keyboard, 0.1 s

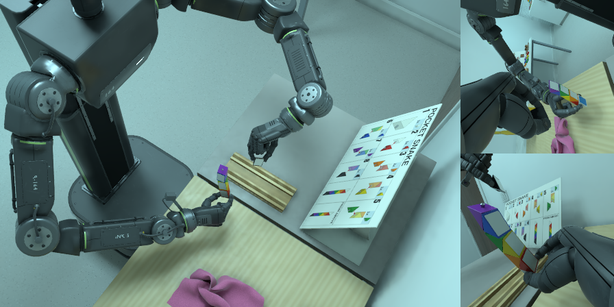R 50 1199 500, 46 42 79, 89 -28 -37, 10, tips 13 23 104, 13 54 106, 5 38 53, -9 36 47, -18 35 43. L 129 1052 547, -13 84 -53, 99 15 -1, 10, tips 13 -24 104, 13 -54 105, 5 -38 53, -8 -35 47, -18 -35 43. Base. Camera 1292, 5 88 47, 100 -5 0

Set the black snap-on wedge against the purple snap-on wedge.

R> x10 L> a20 s4 k1 e5 l3 x10
